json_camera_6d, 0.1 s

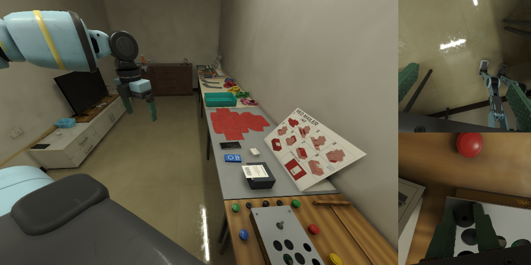R 253 457 348, 0 81 59, -45 -53 72, 23. L -212 -69 486, 0 80 60, 89 27 -36, 110. Base. Camera 646, 0 -81 -59
{"right": {"position": [0.253, 0.457, 0.348], "rotation": [-0.894, 0.260, -0.364, -0.448, -0.528, 0.722], "gripper": 0.023}, "left": {"position": [-0.212, -0.069, 0.486], "rotation": [0.453, -0.531, 0.716, 0.892, 0.269, -0.364], "gripper": 0.110}, "base": [0.000, 0.000, 0.000]}

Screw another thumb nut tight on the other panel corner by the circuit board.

{"right": {"position": [0.254, 0.457, 0.348], "rotation": [-0.999, -0.024, 0.030, 0.038, -0.589, 0.807], "gripper": 0.018}, "left": {"position": [-0.212, -0.068, 0.486], "rotation": [0.453, -0.530, 0.717, 0.892, 0.270, -0.364], "gripper": 0.110}, "base": [0.000, 0.000, 0.000]}
